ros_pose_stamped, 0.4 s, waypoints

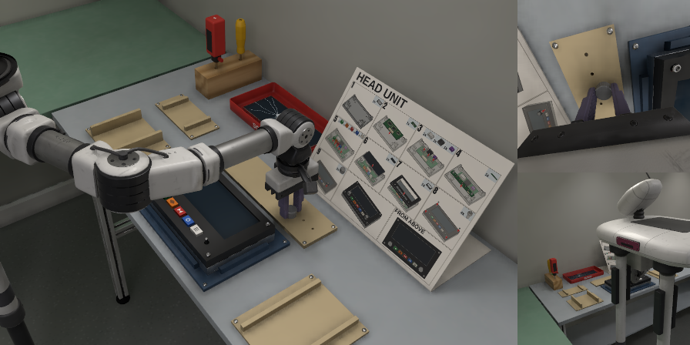R 719 -351 878, 1 -1 -100, -100 -1 -1, 27. Base. Camera 99 -1079 1804, 45 61 -65, 81 -58 1
pose: {position: {x: 0.7186, y: -0.3514, z: 0.8785}, orientation: {x: -0.709, y: 0.705, z: -0.007, w: 0.000}}
gripper: {position: 0.0271}
base: {forward: 0.0000, left: 0.0000, turn_left: 0.000}

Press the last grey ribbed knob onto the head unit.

pose: {position: {x: 0.7140, y: -0.3517, z: 0.9201}, orientation: {x: -0.709, y: 0.705, z: -0.007, w: 0.000}}
gripper: {position: 0.0000}
base: {forward: 0.0001, left: 0.0001, turn_left: 0.000}
